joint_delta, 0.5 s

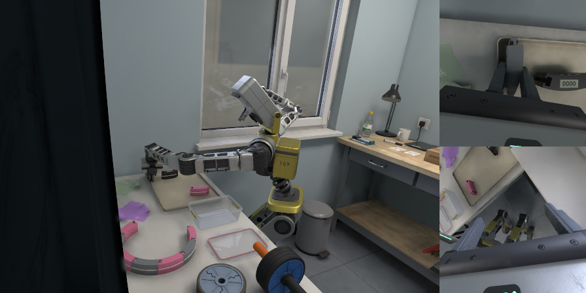R joints 57 119 -7 130 -33 82 17, 240 -267 329, 38 40 -83, 37 -89 -26, 110. L joints 81 24 -84 55 -83 60 -30, 644 106 38, 28 -43 -86, -83 -56 0, 26. Torso joints 300. Base. Camera -124 1368 705, 27 -91 -32, -95 -31 6

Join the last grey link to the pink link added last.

R500500501500500500500500 L557552499585487535599490 B500500500
